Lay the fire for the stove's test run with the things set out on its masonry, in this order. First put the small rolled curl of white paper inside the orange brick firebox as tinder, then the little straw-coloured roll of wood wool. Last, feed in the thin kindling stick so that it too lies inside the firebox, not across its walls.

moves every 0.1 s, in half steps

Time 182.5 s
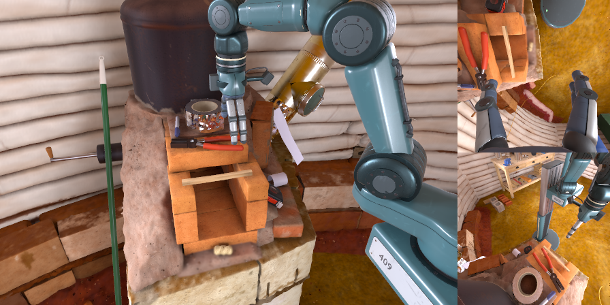C533 R502582406500600500525500403106t500437622i510562623m490562623e551526374

R504498498t500501500i500499500m500499500
R504502500500504500500t500509500i500491500m500491500
R507508505501512502500t500512500i500488500m500488500
R513514511499520503500t500511500i500489500m500489500
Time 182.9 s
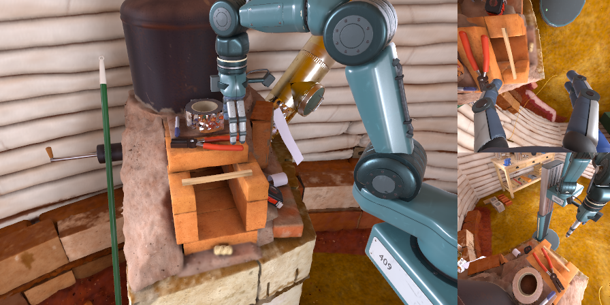C533 R503583407499600500519500402093t500446623i510553624m490553624e551526375

R518518517499528503500t500509499i500490499m500490499
R522522520500534504500t500507499i500490499m500490499
R523524522500536504500t500506500i500489500m500489500
R523526522500536504500t500506500i500495500m500495500
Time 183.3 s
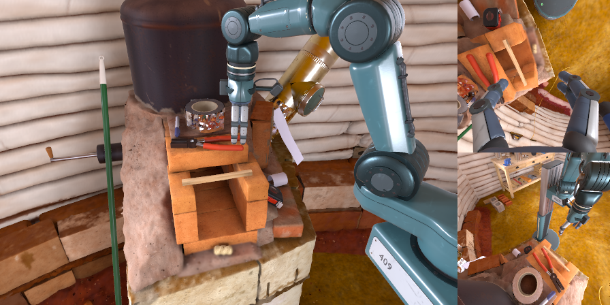C533 R507588412497600500494500400073t500454622i510542623m490542623e554525376

R521526523500536504500t500506500i500495500m500495500
R521526523500536504500t500507500
R521526523500536504500i500492500m500492500
R523524522500538504500t500499500i500498500m500498500
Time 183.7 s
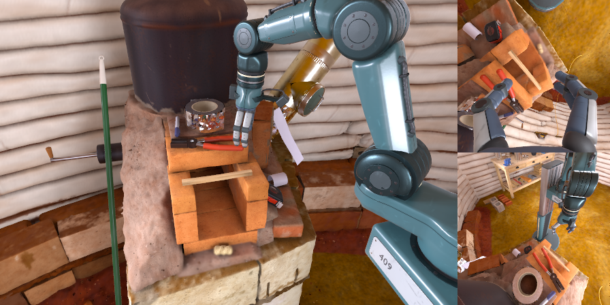C533 R512594417493600501468499405061t500461622i510536623m490536623e556525378

R522524520502538504500t500501500
R522526520502536504500t500510499i500492499m500492499
R521526523499536503500t500522497i500484498m500484498
R521526523499536503500t500501500i500502500m500502500
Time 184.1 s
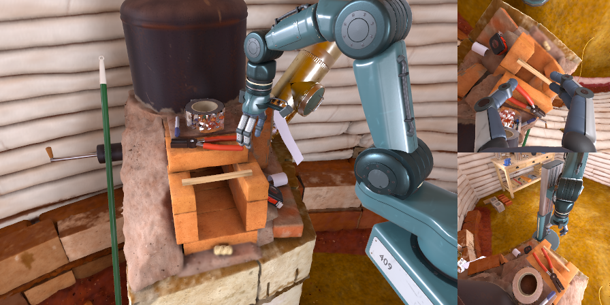C533 R516600422492600503443498418040t500472621i510527622m490527622e557525380

R521526523500536504500
R520526521500538504500t500488501
R522524520500538504500
R522524520500536504500
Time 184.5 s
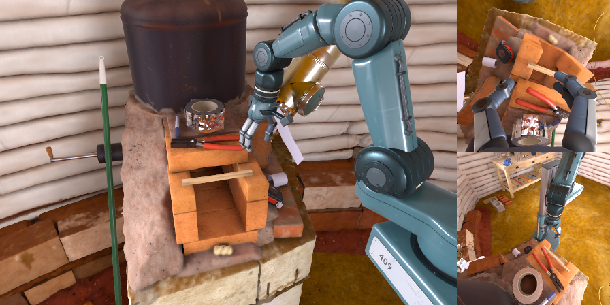C533 R520606428490599505423495437060t500462622i510537623m490537623e558526382

R521526523500536504500
R521526523500536504500
R520526521502536504500
R520526521502536504500
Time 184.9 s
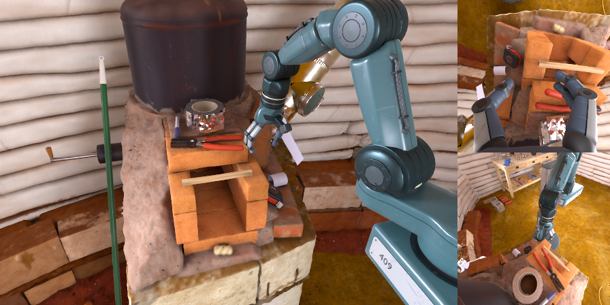C533 R525612433489599509409493460061t500462622i510537623m490537623e559527385

R520526521500536504500
R521524523500538504500
R521526523499538503500
R521526523499536503500
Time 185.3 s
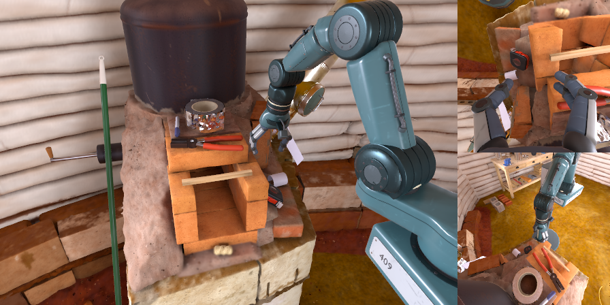C533 R529618438489599511401490486061t500462622i510537623m490537623e559529389

R521528523500536504500
R521528525502536504500
R522528527502536504500
R522528529500536504500
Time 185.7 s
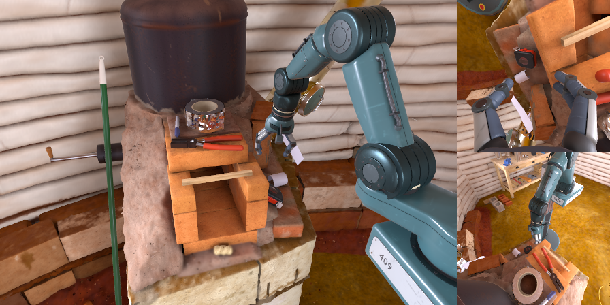C533 R534624444489598514402487513061t500462622i510537623m490537623e559532394

R525530530500538504500
R524530532500538504500
R525530534500536504500
R526532536502536504500
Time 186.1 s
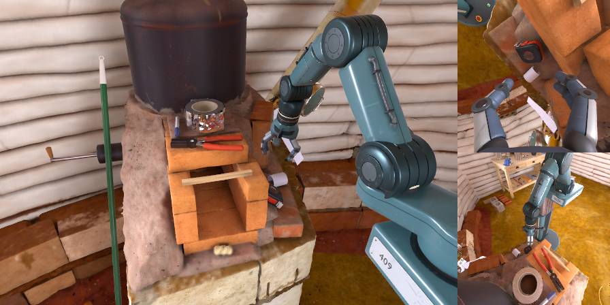C533 R539631452490598517410484540061t500462622i510537623m490537623e559536401

R526532536502536504500
R525532537500536504500
R525532538500538504500
R525534538500538504500
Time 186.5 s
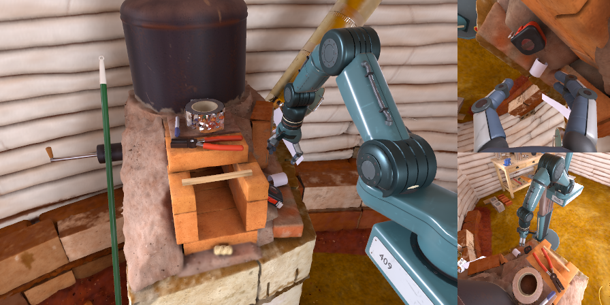C533 R544638461492598519425482563061t500462622i510537623m490537623e561543408

R525536537500536504500
R519538535501536502500
R514540534501536502500
R506542531502534504500
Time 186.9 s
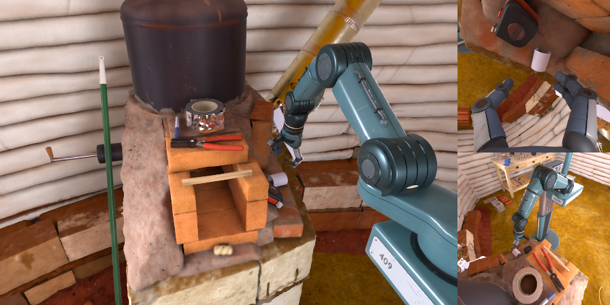C533 R548647469495598520444481581061t500462622i510537623m490537623e561552414

R501544527500532504500
R496542523500528504500
R492538518501524502500
R492532514501520502500
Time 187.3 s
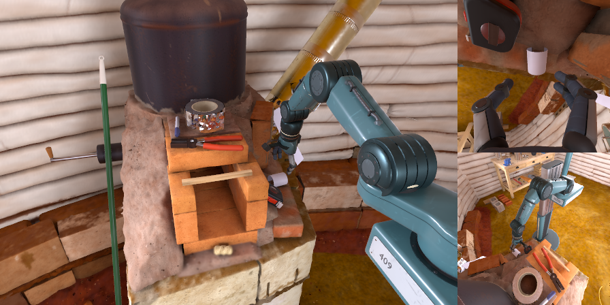C533 R547656474498598521462480590061t500462622i510537623m490537623e560562419

R490526507501514502500
R493516504501508502500
hold
hold
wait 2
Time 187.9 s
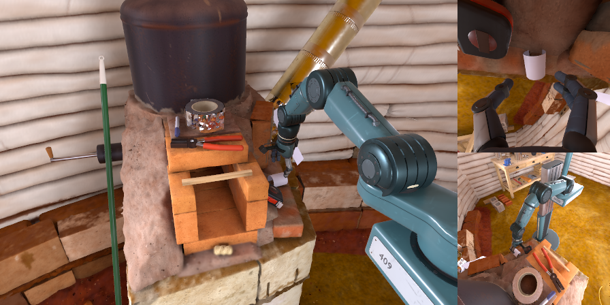C533 R546659475498598521467479592061t500462622i510537623m490537623e559567420

hold
R500498496
hold
hold
R500500500
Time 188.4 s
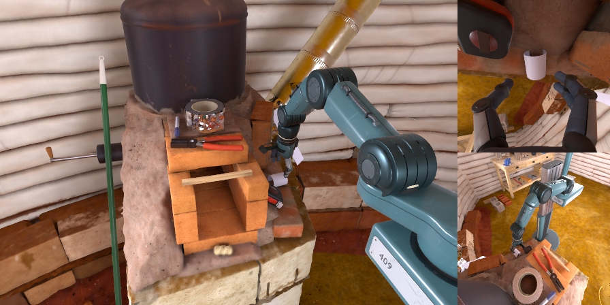C533 R546659475498598521467479592061t500462622i510537623m490537623e559566420

R499512503
R500528504
R500540509
R500548512
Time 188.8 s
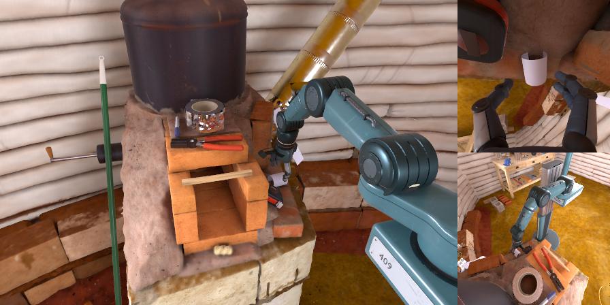C533 R546666477498598521467479592061t500462622i510537623m490537623e559572421

R499546510502498499500
R499540507
R498530505
R500522504
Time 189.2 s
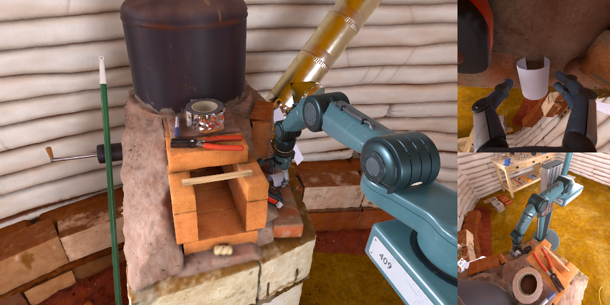C533 R546674479498598521466479592061t500462622i510537623m490537623e560582423

R500512500
hold
hold
hold
Rt500509500i500491500m500491500
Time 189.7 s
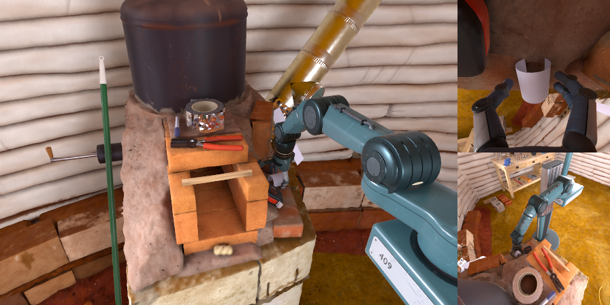C533 R546675479498598522466479592061t500462622i510537623m490537623e560585423

Rt500502500i500498500m500498500
Rt500506500i500496500m500496500
Rt500505500i500495500m500495500
Rt500505500
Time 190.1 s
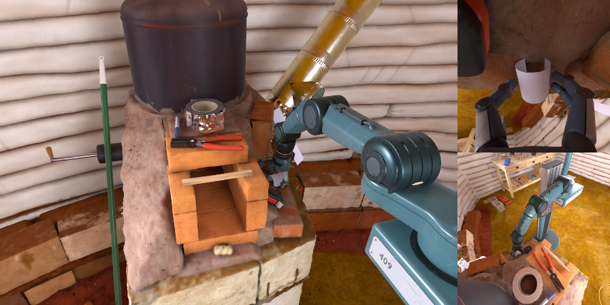C533 R546675479498598522466479592048t500469622i510531623m490531623e560585423

Rt500505500i500495500m500495500
Rt500504500i500495500m500495500
Ri500498500m500498500
Rt500507498i500495499m500495499
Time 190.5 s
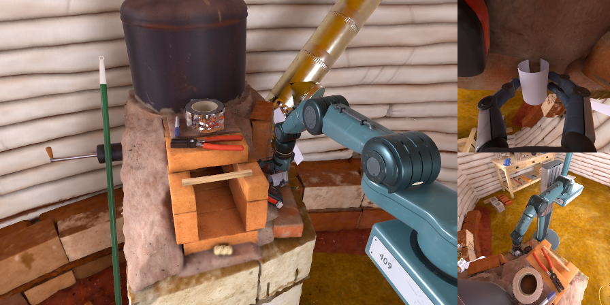C533 R546675479498598522466479592039t500473622i510527623m490527623e560585423

Rt500510498i500492499m500492499
R503488496500496500500t500510498
R508468493499492498500t500506499
R514446483499488494500t500503500i500496500m500496500
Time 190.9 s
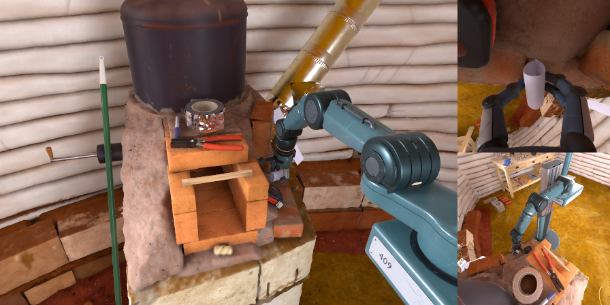C533 R547671479498598521462480590023t500483620i510520622m490520622e560581423

R517428468500480491500i500498500
R518432445499474489500t500499501m500499500
R515454419496468489500t500499501
R512476400494466489500
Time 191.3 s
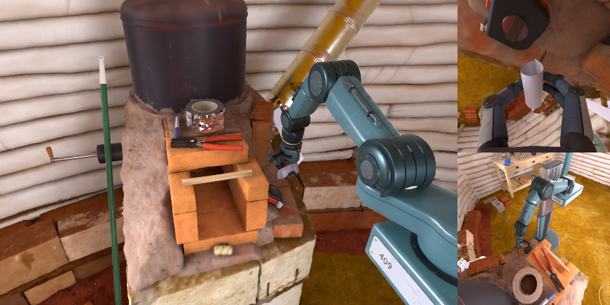C533 R550659465501598520443484581022t500482621i510518622m490518622e559562418

R510490392495466491500t500499501
R511496390495466491500i500500501
R511498390495466491500
R509498391495466491500
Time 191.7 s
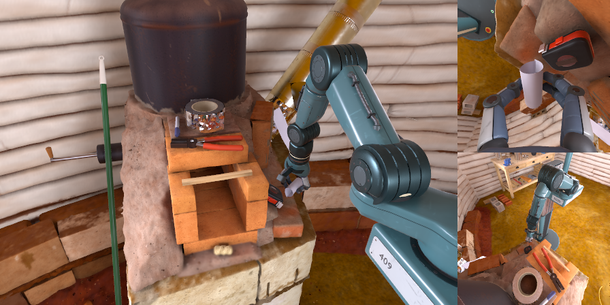C533 R552658443502598518424490564023t500481622i510519623m490518622e557551409

R504498391495466491500m500500501
R495498394497466490500
R480498400498466492500
R460500410498464492500
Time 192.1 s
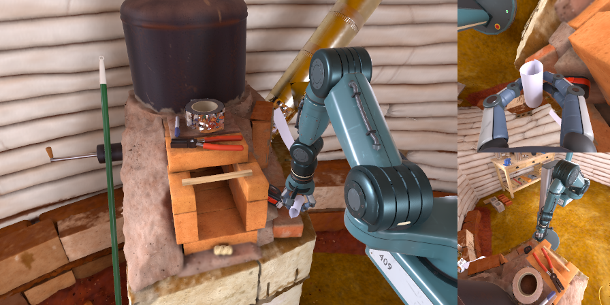C533 R549658421503598517410496542023t500481622i510519623m490519623e553548393

R441504425500464491500t500501500
R422506440501466493500
R406504453502468495500
R399506464503470494500i500499500m500499500
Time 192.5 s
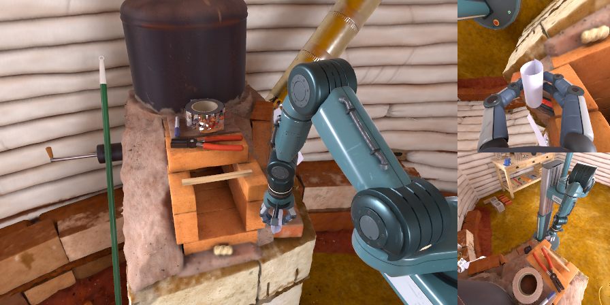C533 R531659409504598519402500518022t500482622i510519623m490519623e541550379

R398508471504472495500
R400510479506476499500
R408510491509480500500
R419510498512486500500
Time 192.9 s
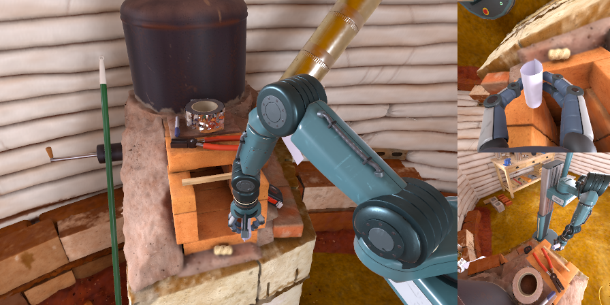C533 R510661406503597525400502502021t500482622i510518623m490518623e528554372

R434510504513492502500
R449508507512494505500
R461506508509496504500
R475504504506498503500
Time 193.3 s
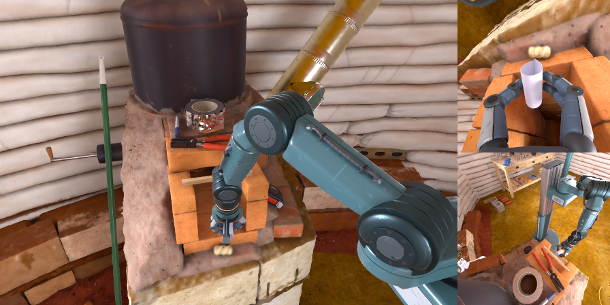C533 R499663407500595532400501498021t500482622i510518623m490518623e523560367

R490502503
hold
hold
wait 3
R504500503
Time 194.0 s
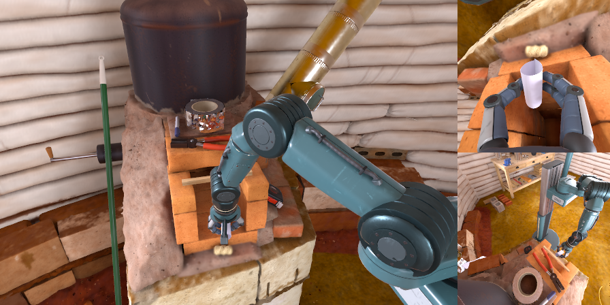C533 R499663407499594533400500498021t500482622i510518623m490518623e522561367

hold
hold
hold
R502500508504502500500
R501504518512504500500
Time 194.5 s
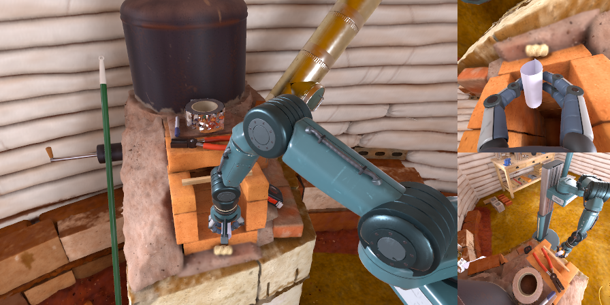C533 R499663408500594534400500499021t500482622i510518623m490518623e522562367

R498508526521504500500
R498510533527506499500
R498512542530508500500
R498514551531508499500
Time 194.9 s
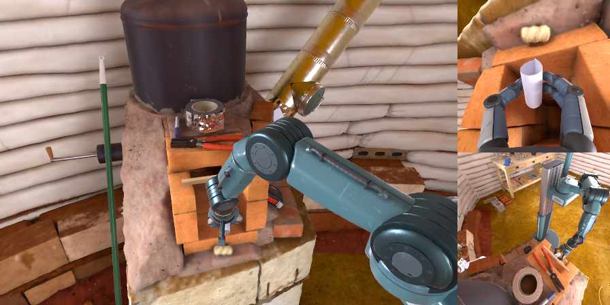C533 R498666416502587550400500503021t500482622i510518623m490518623e523572362

R495516566530508500500
R492518577527508499500
R491518580520506498500
R491518575513504500500
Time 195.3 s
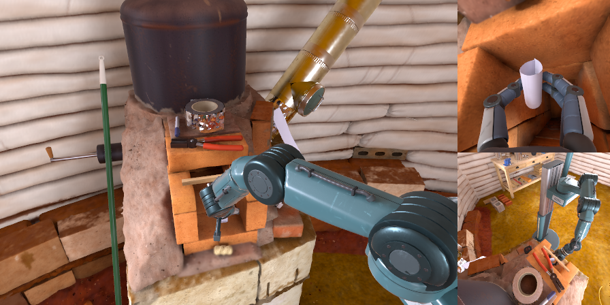C533 R496669431506576565400500509021t500482622i510518623m490518623e522586365

R493518563509502500500
R495520546
R497520531503500501500
R497518520
